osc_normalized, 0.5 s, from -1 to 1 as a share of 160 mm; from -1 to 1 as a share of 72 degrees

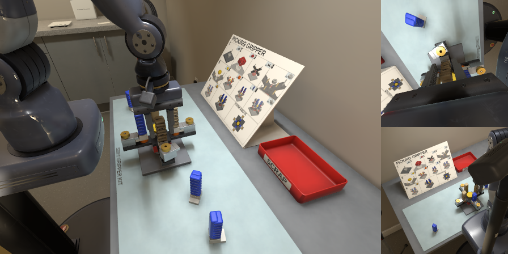R 336 -77 156, 1 0 -100, -100 0 -1, 38. Base. Camera 293 -478 466, 23 76 -61, 95 -31 -3

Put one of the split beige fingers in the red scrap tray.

[-0.003, 0.102, 0.001, 0.000, 0.001, 0.004, 0.30, 0.000, 0.000, 0.000]
